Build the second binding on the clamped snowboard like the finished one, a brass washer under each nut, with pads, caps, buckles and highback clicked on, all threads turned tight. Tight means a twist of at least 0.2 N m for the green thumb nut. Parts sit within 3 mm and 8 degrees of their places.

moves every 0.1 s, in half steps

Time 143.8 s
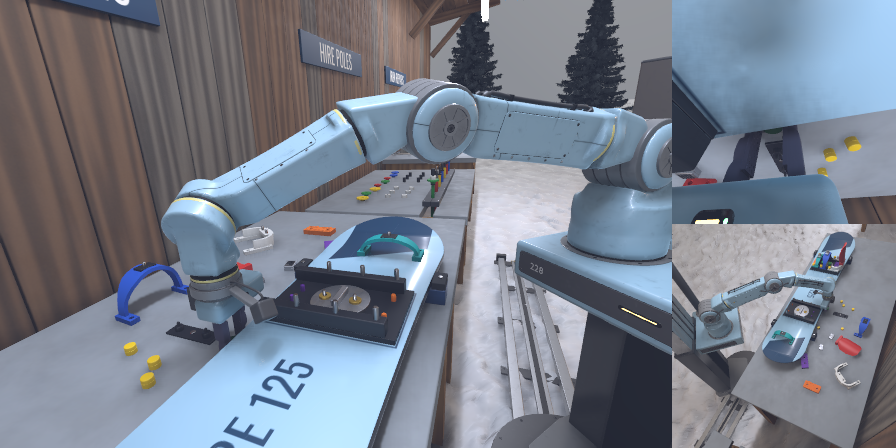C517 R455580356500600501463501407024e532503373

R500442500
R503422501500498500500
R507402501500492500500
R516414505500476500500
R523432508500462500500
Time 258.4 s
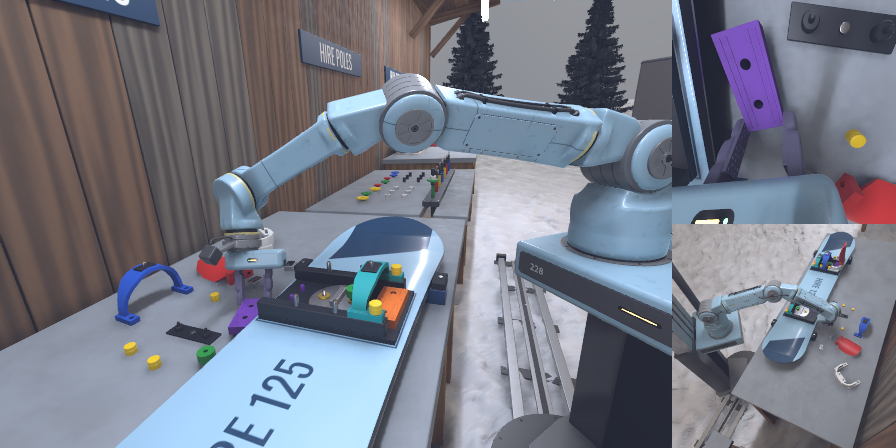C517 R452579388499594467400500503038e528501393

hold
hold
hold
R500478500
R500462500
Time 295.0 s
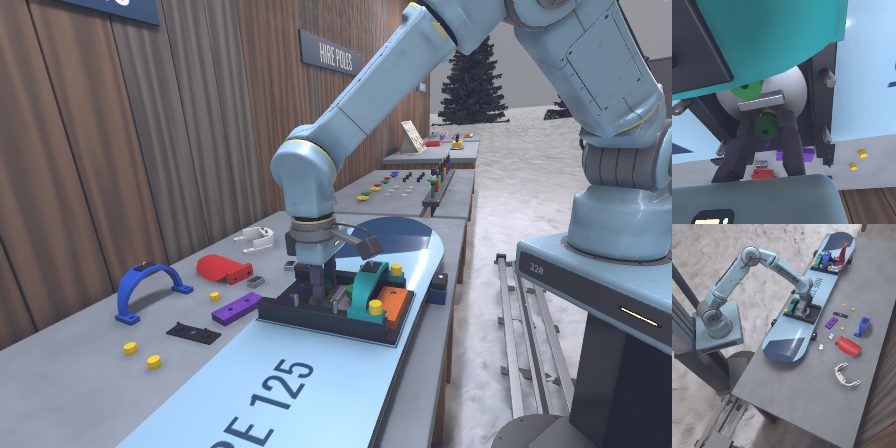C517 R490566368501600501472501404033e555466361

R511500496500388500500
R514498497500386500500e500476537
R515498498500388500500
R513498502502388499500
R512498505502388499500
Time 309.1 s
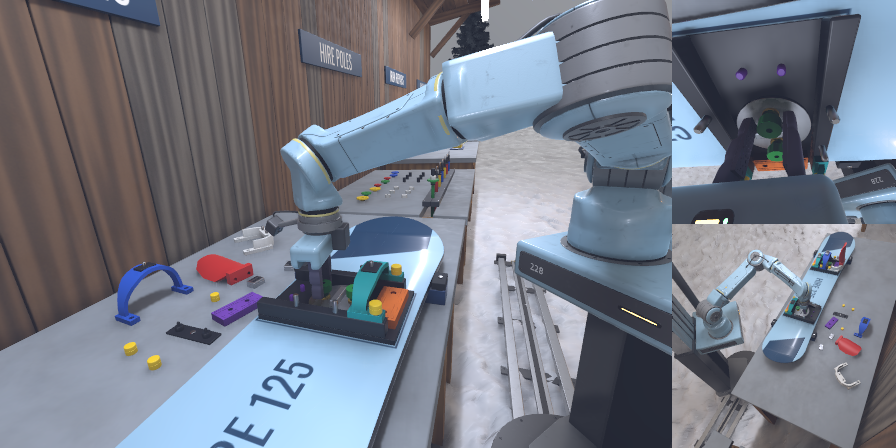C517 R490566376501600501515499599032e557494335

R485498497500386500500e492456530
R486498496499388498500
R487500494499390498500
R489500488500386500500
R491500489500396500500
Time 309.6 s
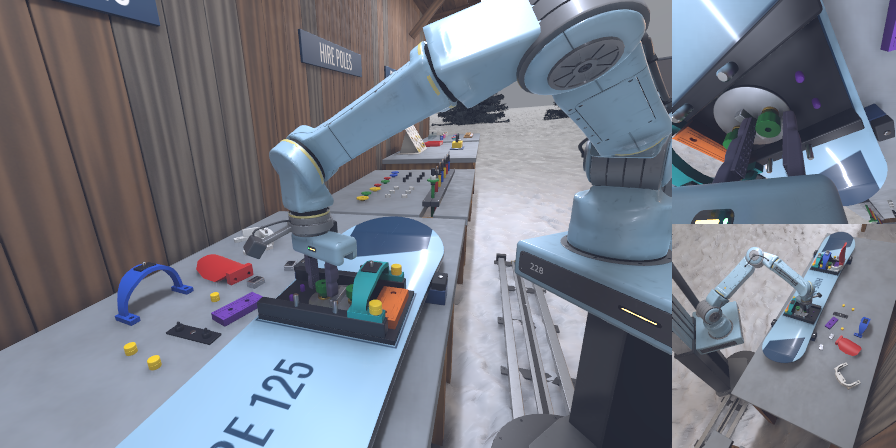C517 R487566375500600501421500561032e555483344

R495500491500434500500
R499500498502476499500
hold
hold
R502500499498502501500
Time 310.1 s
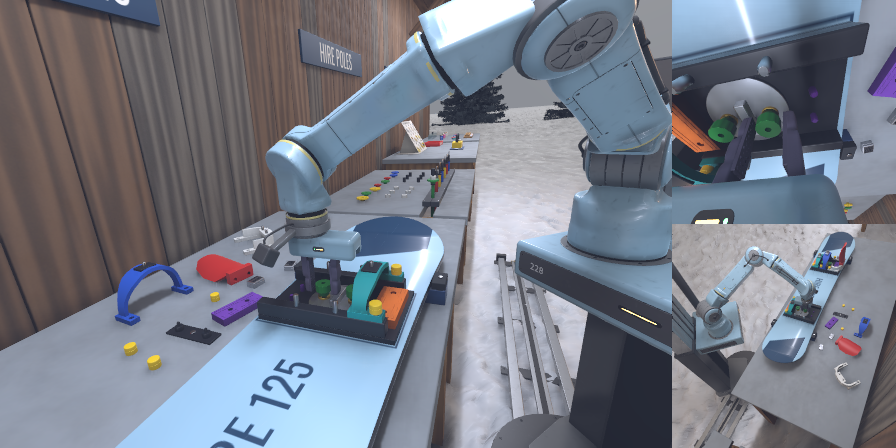C517 R486566374501600502406500535032e555480347

R503500498498500501468
hold
hold
hold
hold
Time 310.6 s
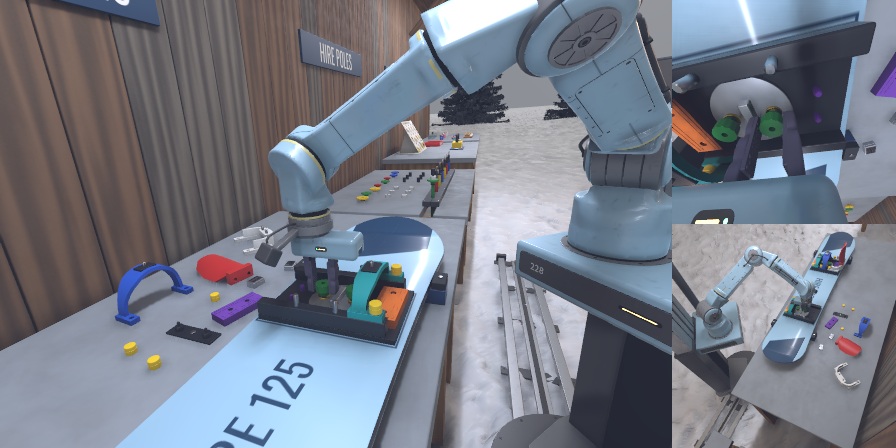C517 R487566374500600501406500535024e555479347

hold
R497500502500504500500
R498500504501518502500
R498500505501532502500
R498500505501538502500
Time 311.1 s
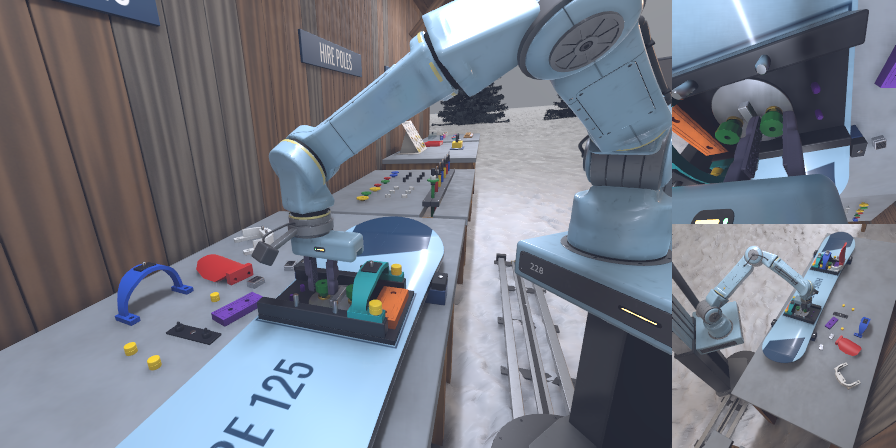C517 R487566374500600501411500546023e555480345

R498500505501538502500e500522484
R498500505501540502500
R499500507501542502500
R499500507501540502500
R498500505501538502500
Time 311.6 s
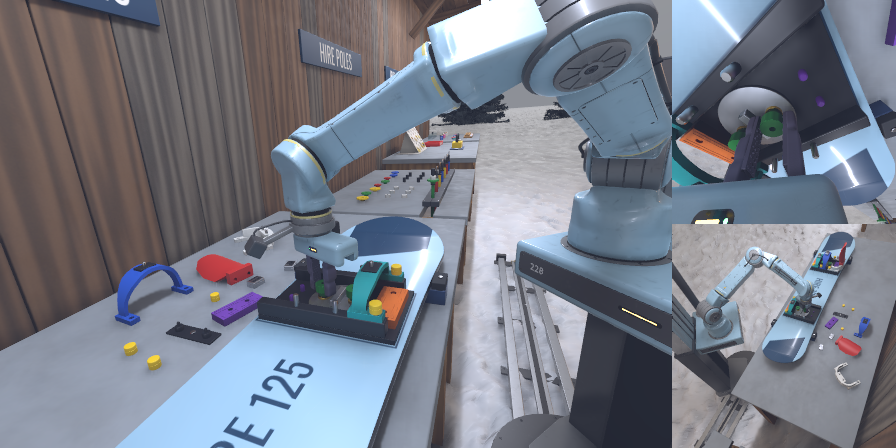C517 R488566375501600501433500574023e556484342

R498500505501524502500
R498500504501510502500
hold
hold
R498500504501516502500
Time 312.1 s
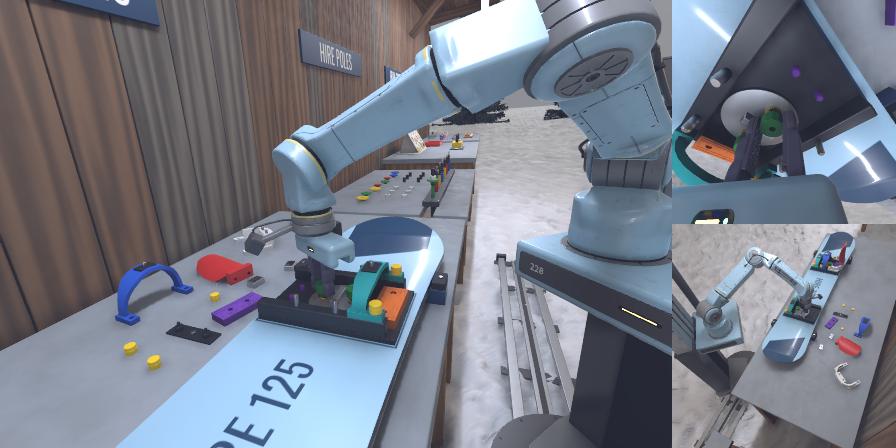C517 R488566375501600501441500581023e556486341

R500500504501534502500
R500500504501540502500
R500500504501540502500
R500500504501540502500
R500500504501542502500
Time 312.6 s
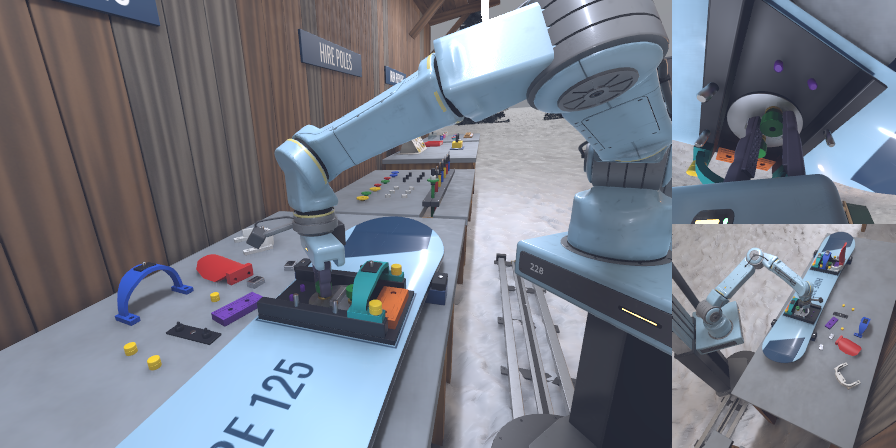C517 R489566375501600500471500596023e556489339

R500500504501540502500
R500500504501538502500
R499500503501524502500
hold
hold
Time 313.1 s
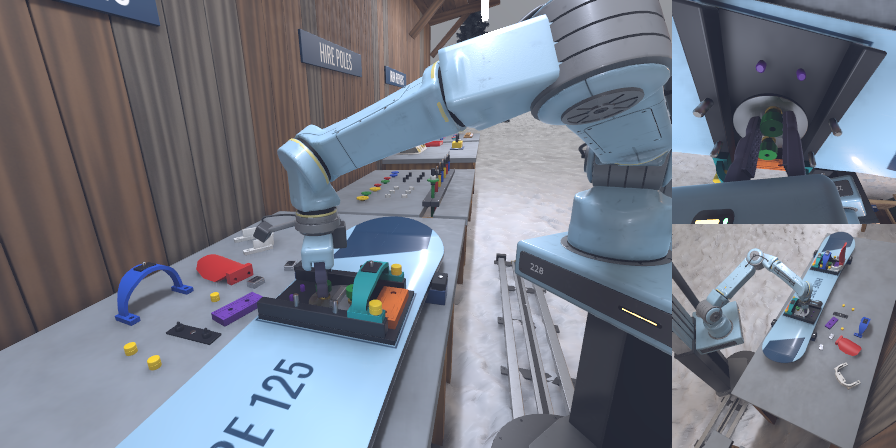C517 R490566375501600500496500600023e557492337

R499500503503518501500
R499500503503534501500
R501500502501540502500
R501500502501540502500e505528484
R501500502503540501500
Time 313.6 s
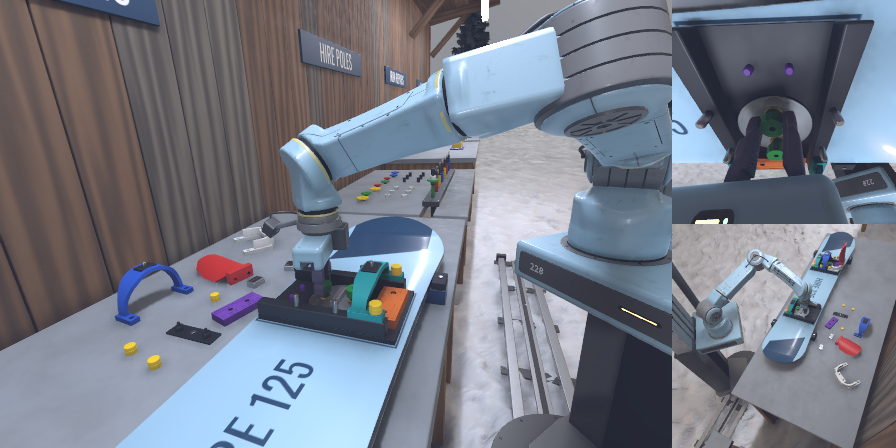C517 R491566375500600500522499598023e558496334

R501500502503540501500
R501500502501542502500
R501500502501540502500
R498500501503526501500
hold
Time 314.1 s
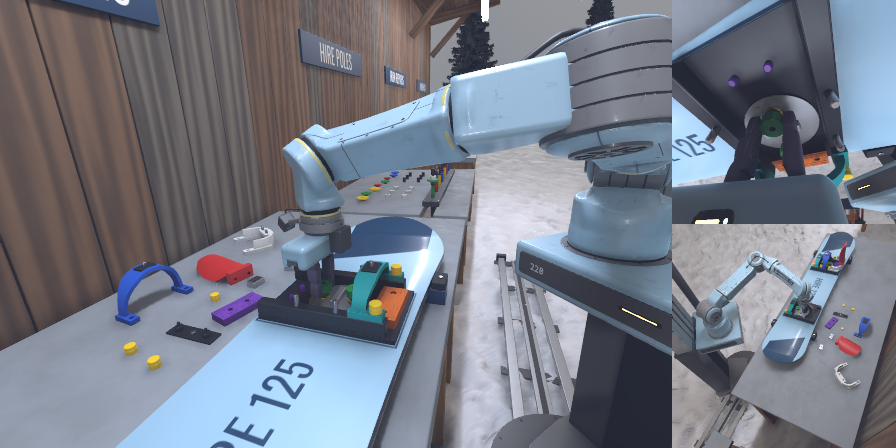C517 R491566375500600501551499586023e558500332

hold
R498500501501516502500
R498500501501534502500
R500500500501540502500
R498500501501538502500
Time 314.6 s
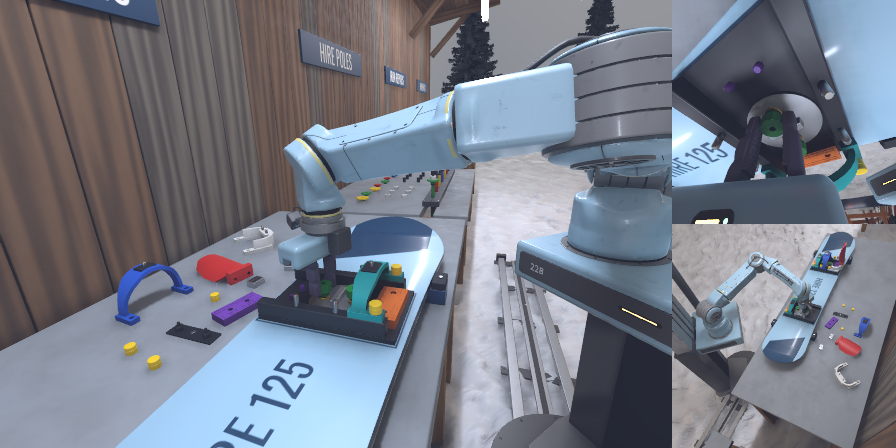C517 R492566375500600501567499574023e559503331

R498500501501524502500
R497500502
R497500502501504502500
hold
R497500502501502502510
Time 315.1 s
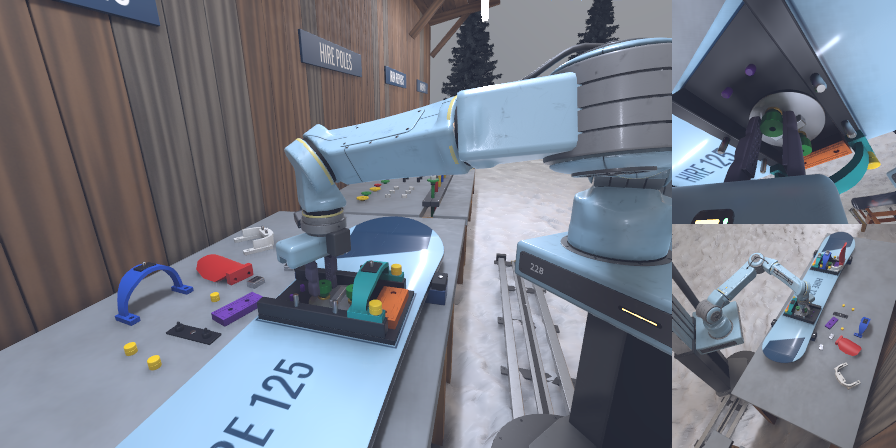C517 R492566375500600501574499567023e559504330

R495500503501502502508
hold
R497500499
R499500498500498500500
R502500499500494500500
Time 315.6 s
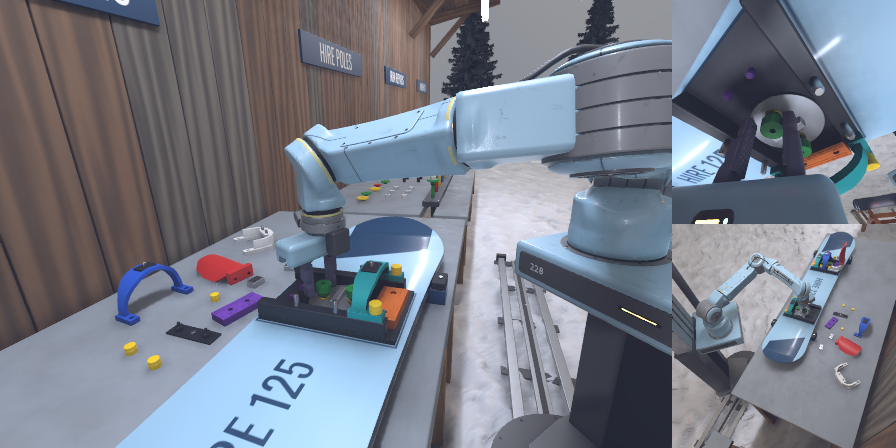C517 R492566375500600502574499567032e559504330

R504500500500484500500
R500500504500454500500
R494500506500422500500
R490500506500402500500
R486500503502390499500
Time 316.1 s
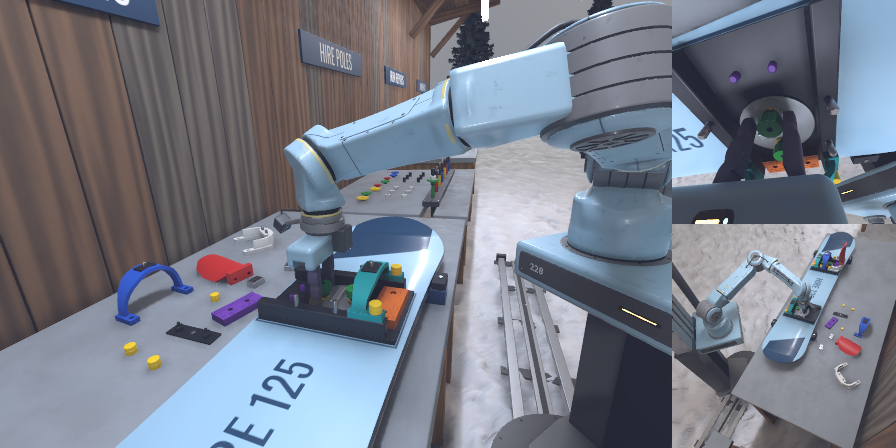C517 R491566376499600501530499595032e558496333

R485500502501388497500e489460529
R485500497499390498500
R487500494500390500500
R493500492502386499500
R501500490501386497500
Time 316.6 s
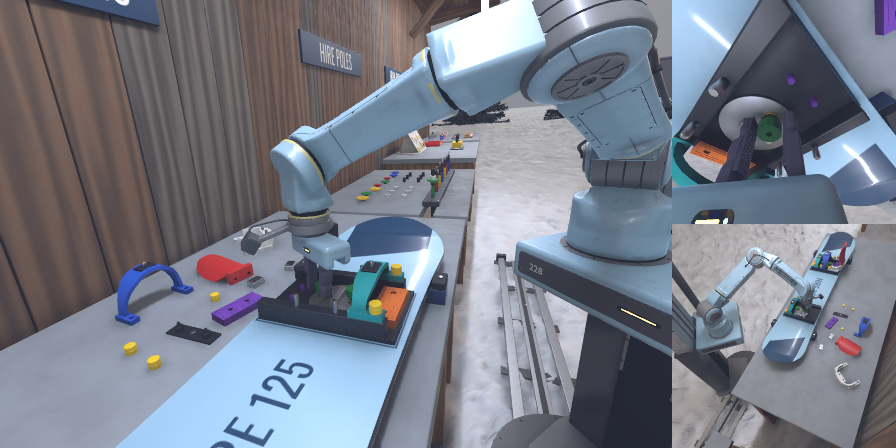C517 R486566374498600501434498575030e556485342

R506500494502390495500
R505504497502432496500
R497500495502476499500
hold
hold
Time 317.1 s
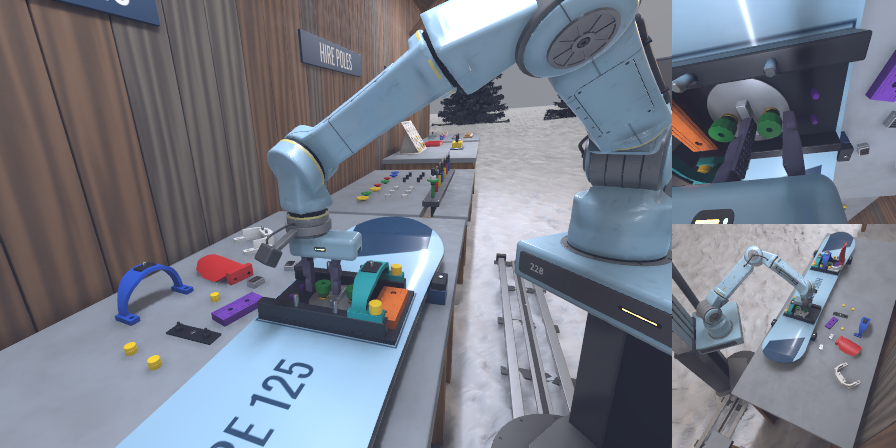C517 R486566374500600501405499531032e555479347

R503502501499500498500
R507502501499498498468
R505502502
hold
hold
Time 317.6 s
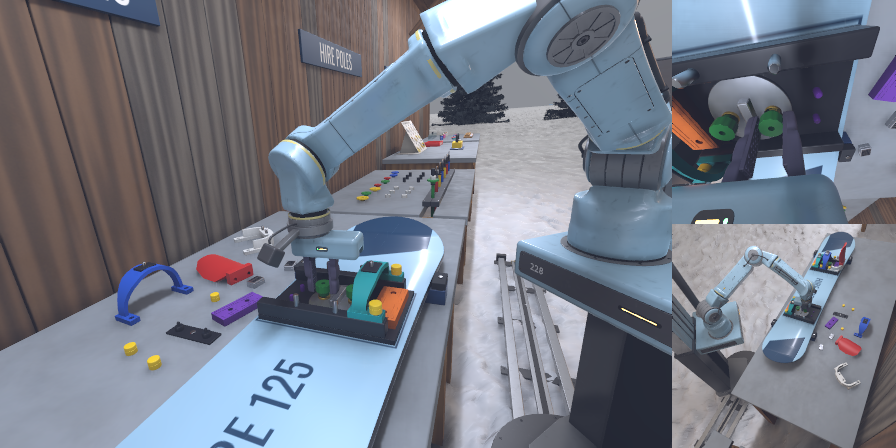C517 R487566374500600501405500530025e555479347

hold
hold
R500502500500504500500
R501502502500516500500
R501502502500530500500
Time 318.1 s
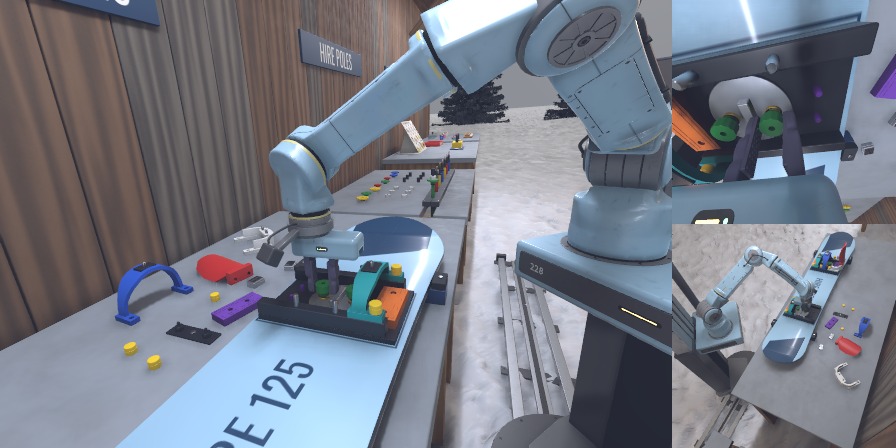C517 R487566374500600501406500535024e555479347

R502502503500538500500
R502502503500540500500
R502502503500540500500e502522483
R502502503500540500500
R502502503500540500500
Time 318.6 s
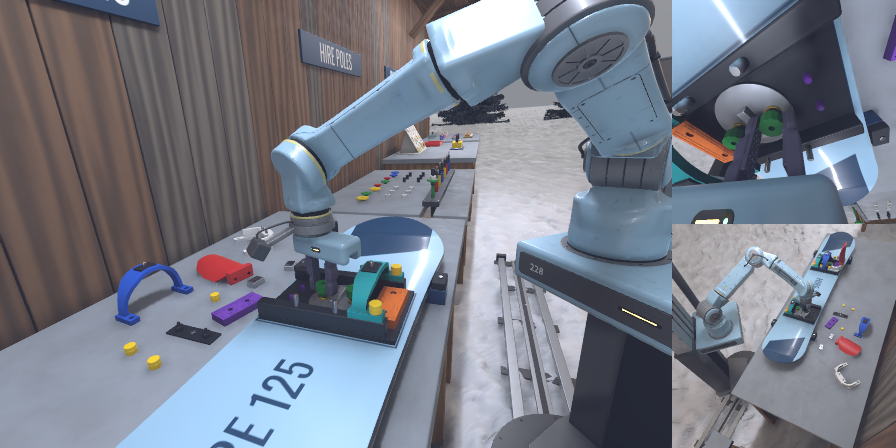C517 R488566375500600501425500566024e556483343

R502502503500538500500
R501502502501524502500
hold
hold
R498502501500500500514
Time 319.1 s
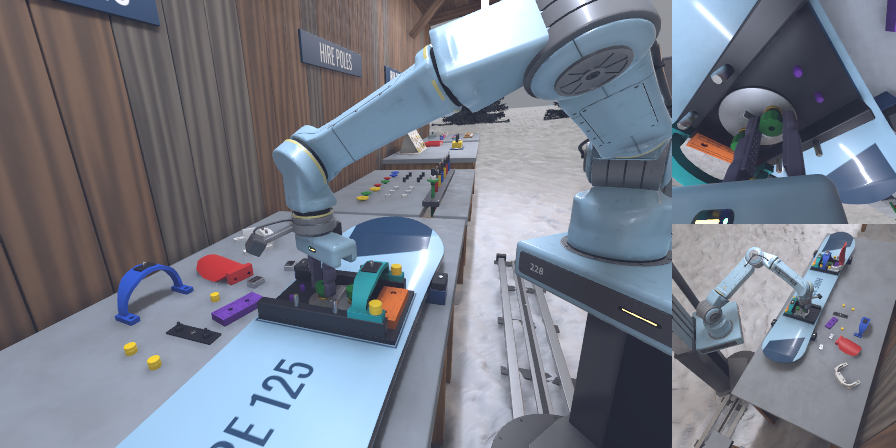C517 R488566375501600501437500578024e556485341

hold
hold
hold
hold
R498498504
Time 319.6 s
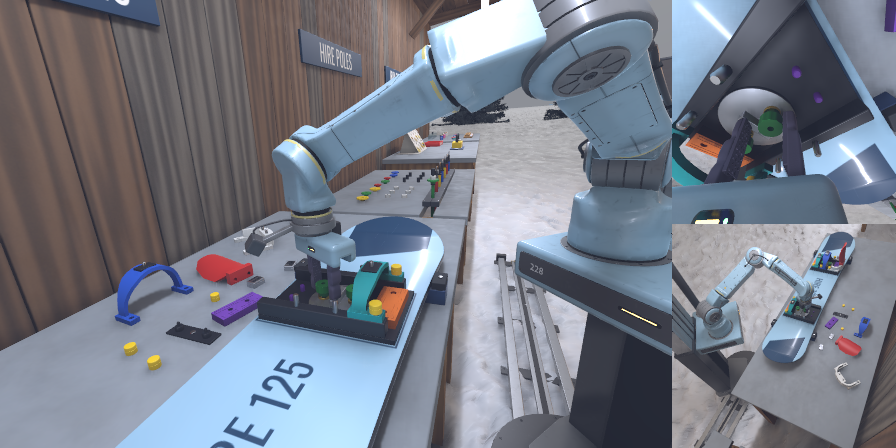C517 R488566375501600501438500578038e556485342

R493496508501496502500
R490496503501470502500
R490498494500438500500
R491500489500412500500
R492500486500394500500
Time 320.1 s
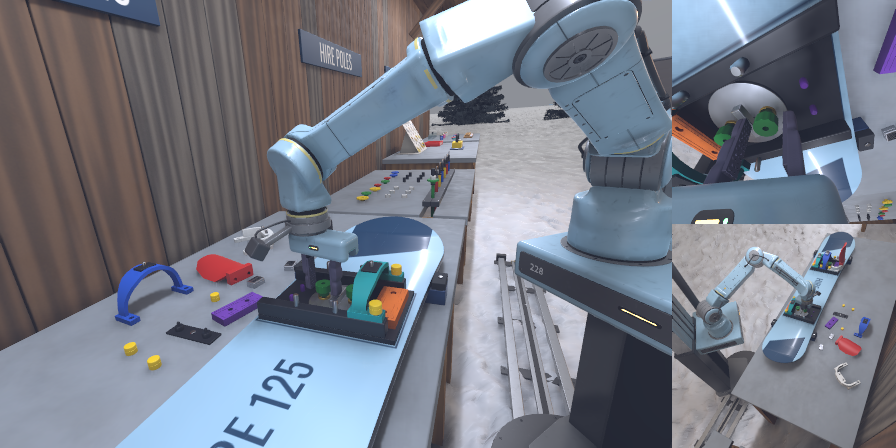C517 R486566375500600501412500547038e554481346

R496500481500386500500
R498498480500388500500e498470529
R503498480500388500500
R506500483502386499500
R511500487502388499500
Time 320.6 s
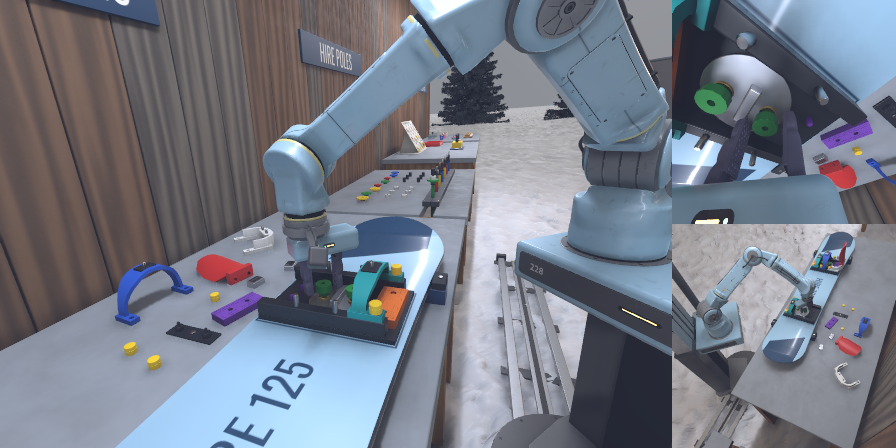C517 R486566370500600501416500446038e554472355

R514500488500386500500
R517500490500386500500
R519500494500386500500
R519500496500386500500e501474538
R520500503500386500500e499476539
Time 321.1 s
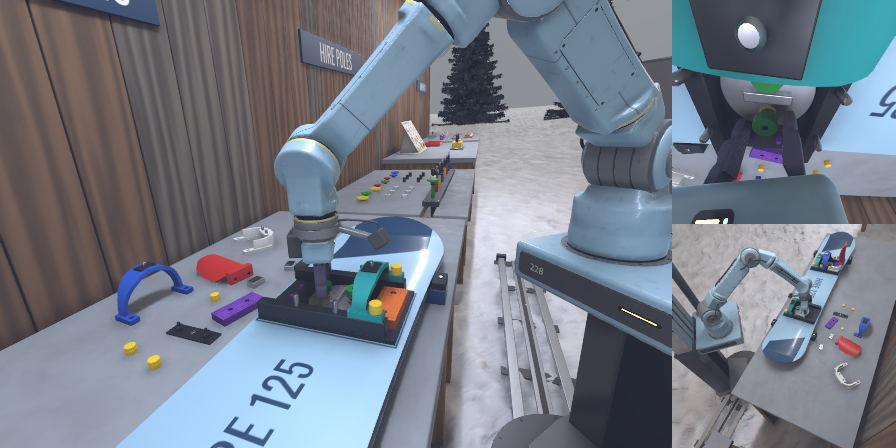C517 R490566368500600500508500400038e554463366

R517500506500388500500
R515498510500386500500
R514498513500386500500
R513500515502386499500
R508500518500386500500
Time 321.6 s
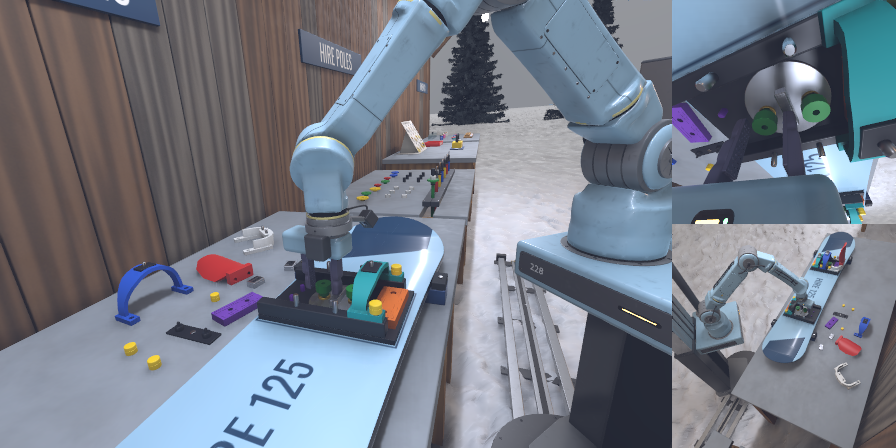C517 R495566372501600501591499459038e553458380

R504500519500388500500
R499500519500386500500e492496546
R496500518500388500500
R491500517500388500500
R488500516500394500500
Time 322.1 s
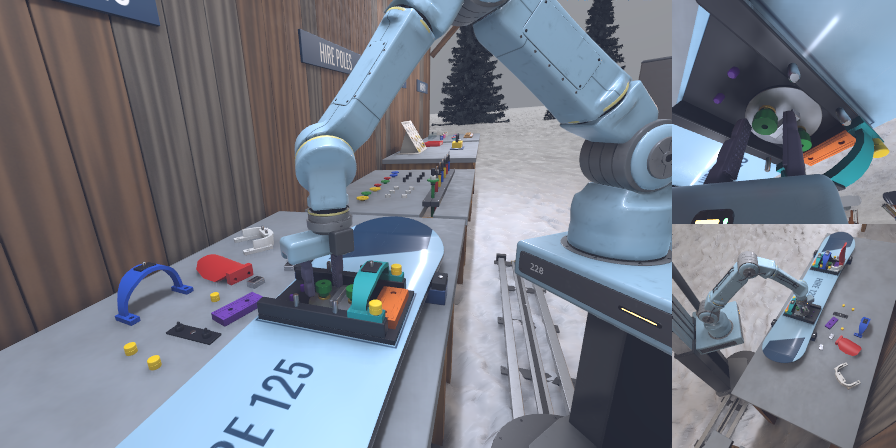C517 R494566377501600501580499560038e551457393

R492500509500436500500
R498500504500476500500
hold
hold
R496500493
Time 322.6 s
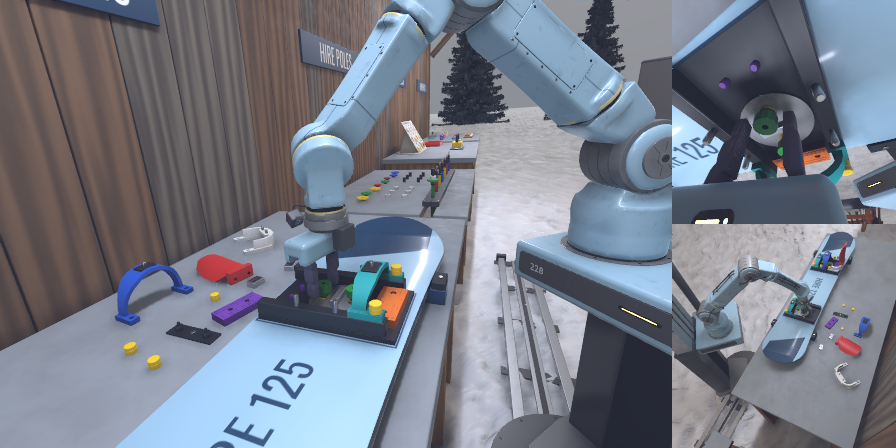C517 R493566378501600501559499580038e550458397

R491500489500500500461
hold
hold
hold
hold
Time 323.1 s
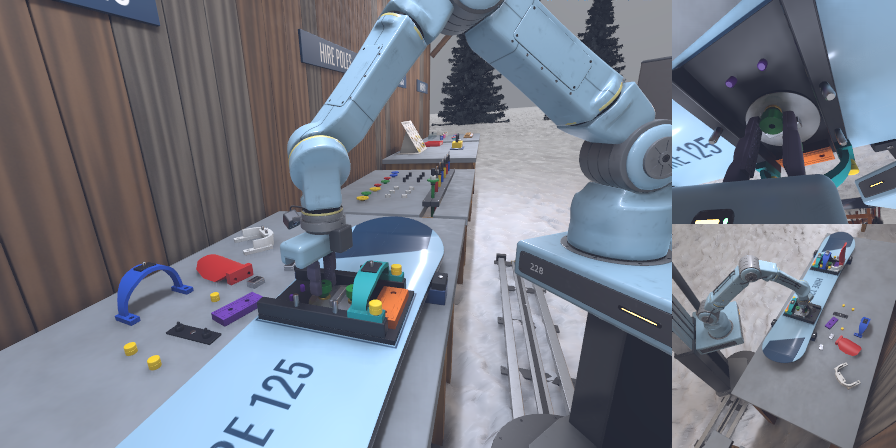C517 R492566376501600501559499581024e549459396

hold
R500498500500506500500
R503500498500528500500
R504500495500554500500
R505500493498580501500
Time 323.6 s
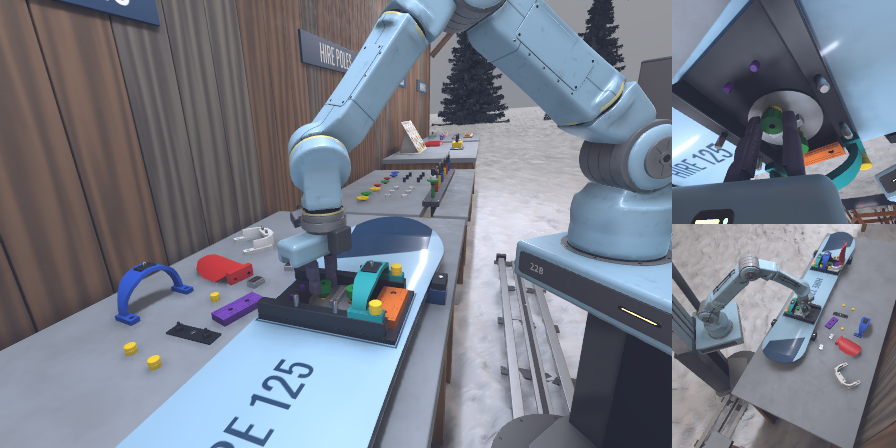C517 R492566376501600501575499567024e550458394

R506500490498600501500
R503500489500604500500
R500500488501608502500e512500445
R499500489501608502500e512504445
R496500489501608502500e510506448
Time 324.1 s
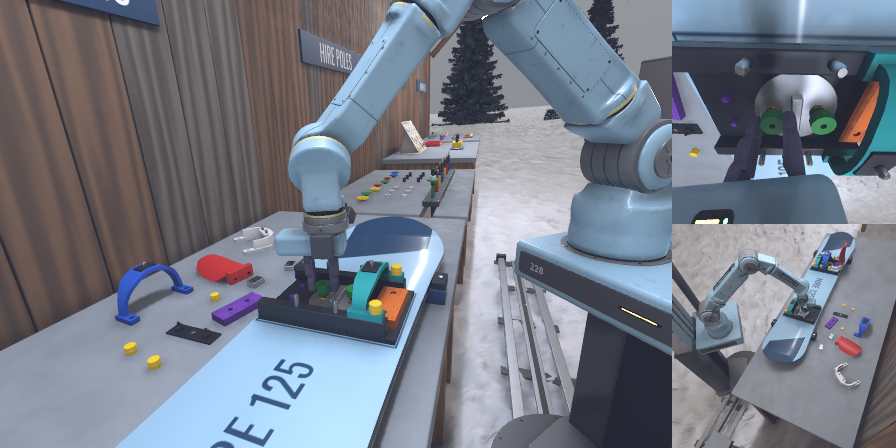C517 R493566373501600501597499475024e552458382

R494500490501606502500e508510449
R492500491501608502500
R491500492501608502500
R490500494501604502500
R491500496501578502500
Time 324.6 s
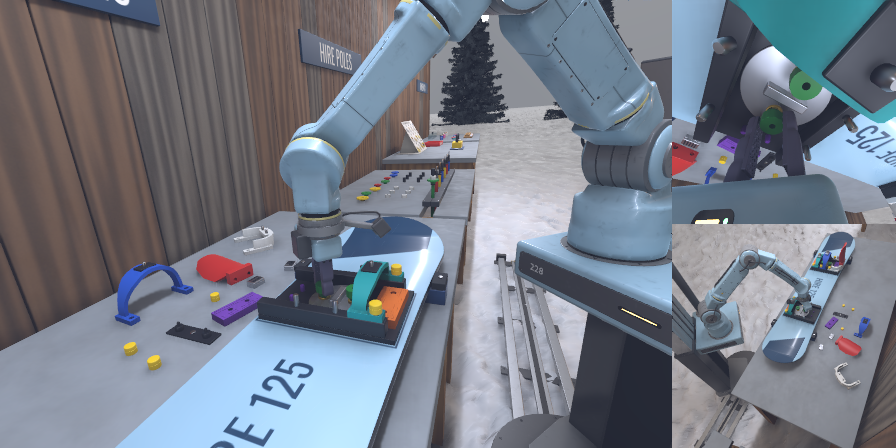C517 R491566371501600501533500405024e554462370

R495500498503554501500
R495500498503542501500
R495500498503538501500
R496500500503538501500
R496500500502538499500
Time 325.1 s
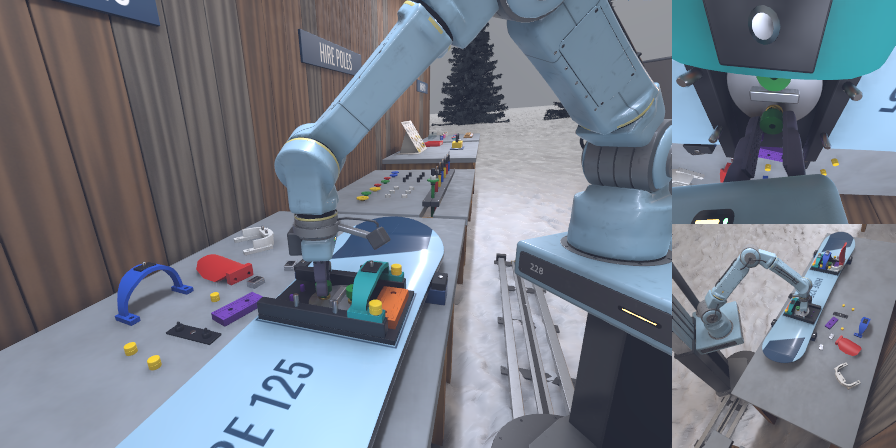C517 R490566370500600501489501401024e554464365

R496500500500538500500
R496500500500536500500
R496500500502538499500
R496500500502538499500
R496500500500538500500e502514476
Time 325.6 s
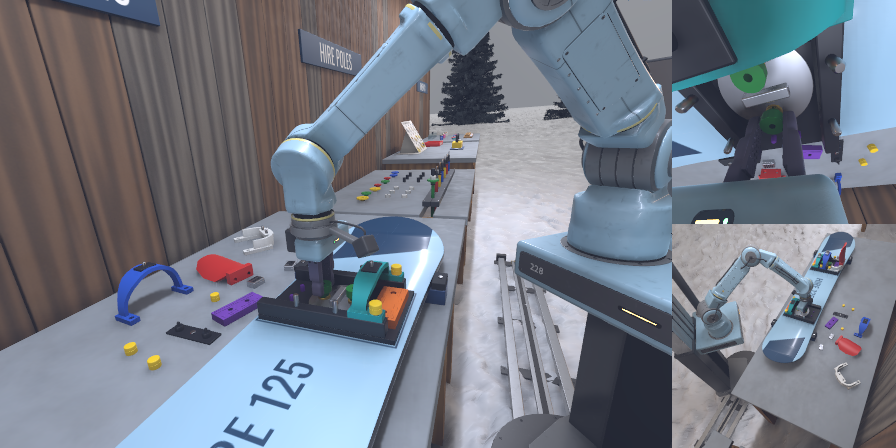C517 R489566370501600501454501411024e554466361

R496502500500538500500
R497502502502538499500
R497502502502536499500
R498502501500522500500
hold
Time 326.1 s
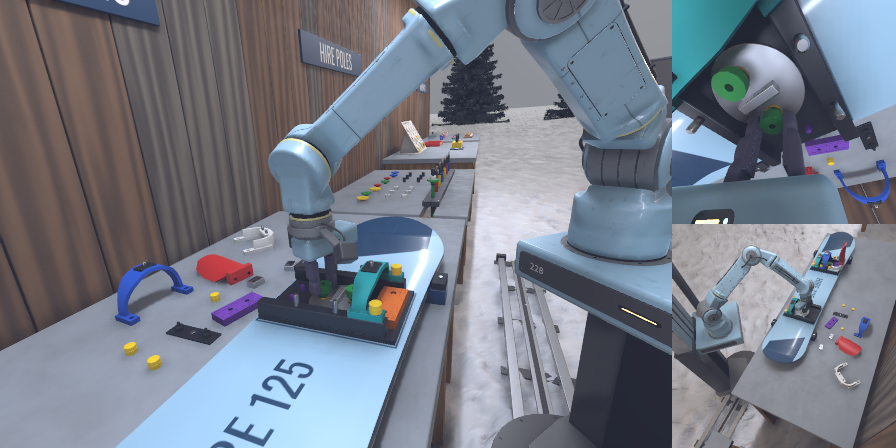C517 R488566371501600501429501430024e555469357

hold
R498502501502516499500
R497502502502532499500
R497502502500538500500
R497502502500538500500
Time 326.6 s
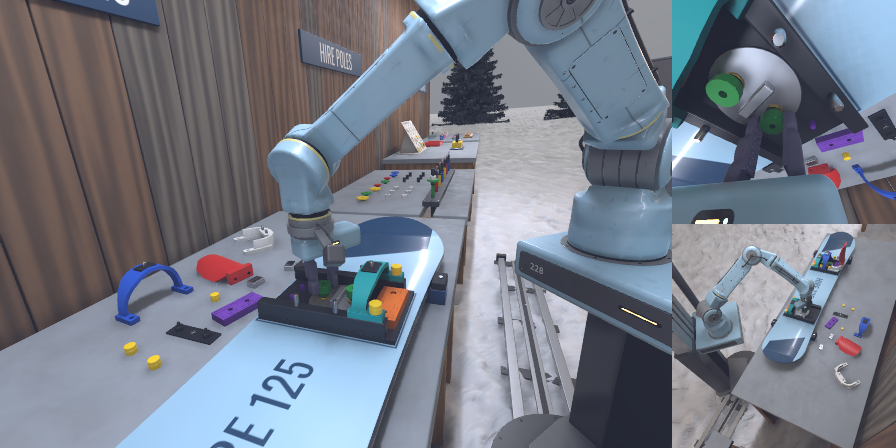C517 R488566371501600501416501445024e555471355

R497502502500538500500
R498502504500538500500
R498502504500538500500
R498502504500538500500
R498502504500538500500
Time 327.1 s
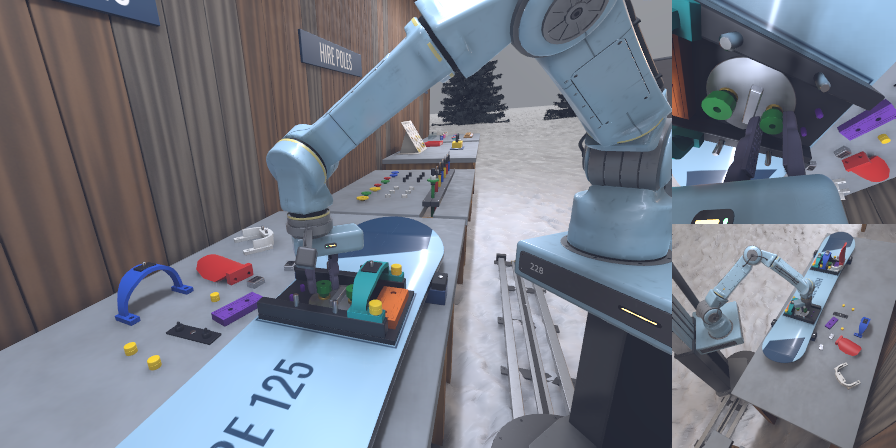C517 R487566372501600501402501478024e555474351

R499502503501538502500
R499502503501540502500
R499502503500536500500
R498502501500522500500
hold
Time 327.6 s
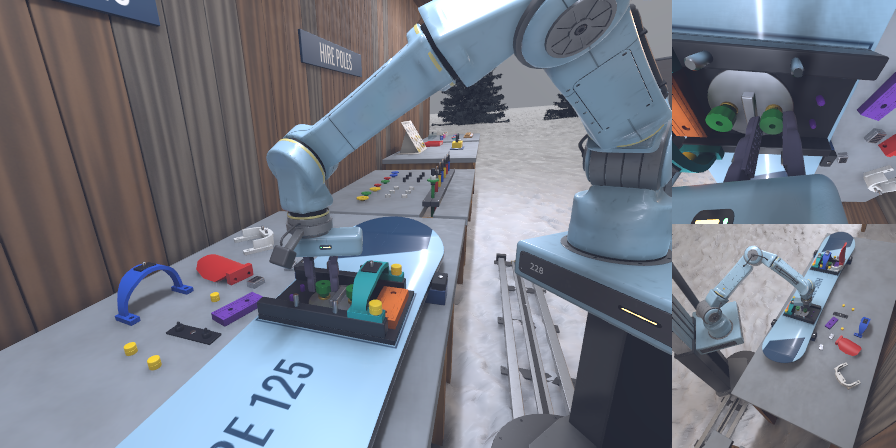C517 R487566373501600501400501510024e555477349

hold
R498500501501516502500
R499500503501532502500
R499500503500538500500
R499500503500540500500
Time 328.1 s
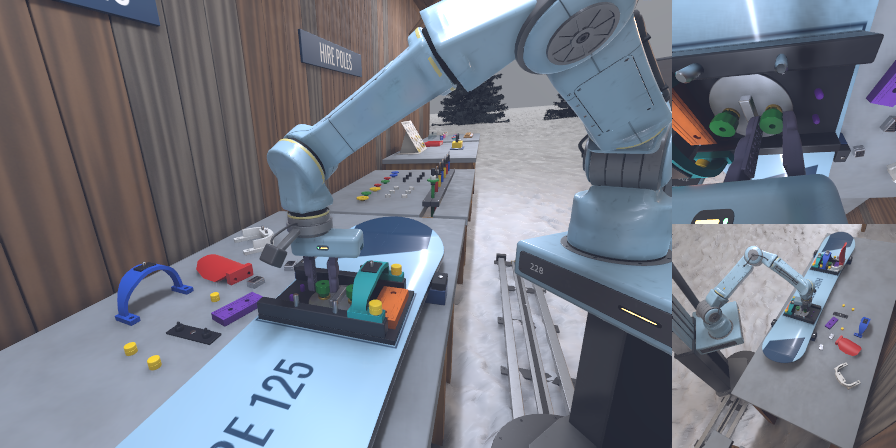C517 R487566374501600501404501529024e555479347

R499500503501540502500
R501500502501538502500
R501500502501538502500e503518485
R501500502501540502500
R501500502501540502500
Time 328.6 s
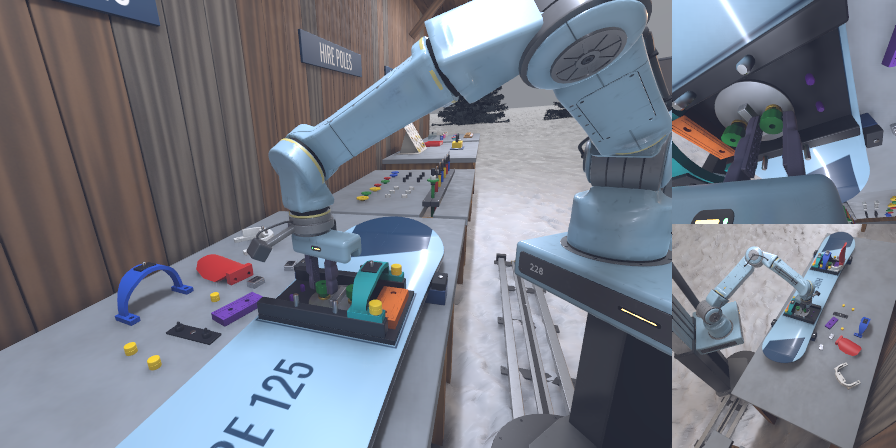C517 R488566375502600501421500561024e556483344

R501500502501538502500
R501500502501538502500
R501500502501536502500
R500500500501524502500
hold
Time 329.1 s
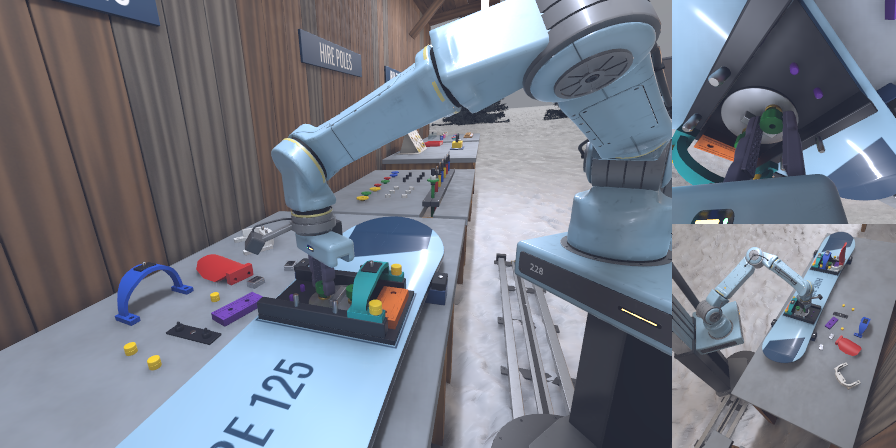C517 R489566375502600501444500583024e556486341

hold
R500500500501516502500
R501500502501532502500
R503500501501538502500
R503500501501540502500
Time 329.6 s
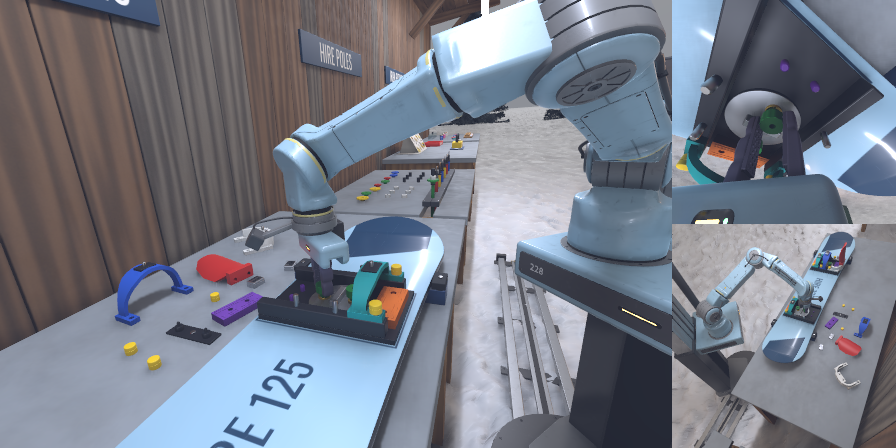C517 R489566375502600501461500592023e556488340

R503500501501540502500e504524482
R503500501501540502500
R503500501501540502500
R503500501501540502500
R502500499501540502500
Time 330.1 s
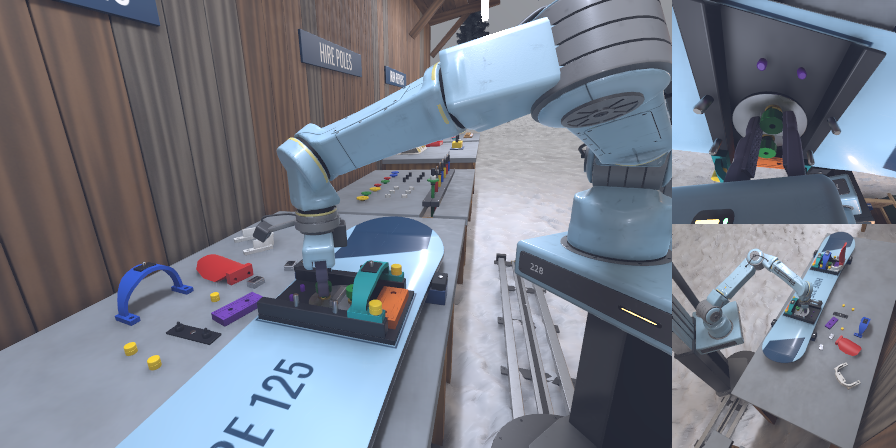C517 R490566375501600501497499600023e557493336

R502500499501538502500
R502500499501540502500
R502500499501538502500
R502500499501524502500
hold
